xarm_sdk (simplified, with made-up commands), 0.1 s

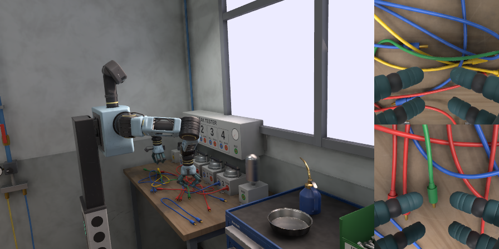R 392 -145 57, -1 0 -100, 89 -46 0, 24, tips 19 -20 109, 19 20 109, -19 20 109, -19 -20 109. L 361 241 100, 0 0 -100, 0 100 0, 23, tips 19 20 109, 19 -20 109, -19 -20 109, -19 20 109. Base. Camera -242 -1506 674, 42 89 -17, 90 -44 -7
right.set_servo_cartesian([391.7, -145.0, 56.9, -179.8, 0.3, 62.5])
right.set_gripper_position(181)
right.move_thumb(18.5, -20.1, 108.9)
right.move_index(18.6, 19.9, 108.7)
right.move_middle(-18.6, 19.9, 109.1)
right.move_ring(-18.6, -19.8, 108.9)
left.set_servo_cartesian([361.0, 240.8, 99.9, -179.9, 0.0, 179.9])
left.set_gripper_position(178)
left.move_thumb(18.6, 19.9, 109.3)
left.move_index(18.6, -19.7, 109.1)
left.move_middle(-18.6, -19.9, 109.3)
left.move_ring(-18.6, 19.8, 109.5)
base.move(0.0, 0.0, 0.0)

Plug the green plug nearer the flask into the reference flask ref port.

right.set_servo_cartesian([388.3, -144.3, 55.9, -179.7, 0.4, 61.6])
right.set_gripper_position(180)
right.move_thumb(18.5, -20.1, 108.7)
right.move_index(18.6, 20.5, 108.9)
right.move_middle(-18.6, 19.6, 109.0)
right.move_ring(-18.6, -19.5, 108.7)
left.set_servo_cartesian([361.3, 240.9, 99.8, -179.9, 0.0, 179.9])
left.set_gripper_position(180)
left.move_thumb(18.6, 19.8, 109.7)
left.move_index(18.6, -19.9, 109.3)
left.move_middle(-18.6, -20.0, 109.7)
left.move_ring(-18.6, 20.1, 109.6)
base.move(0.1, 0.0, 0.0)
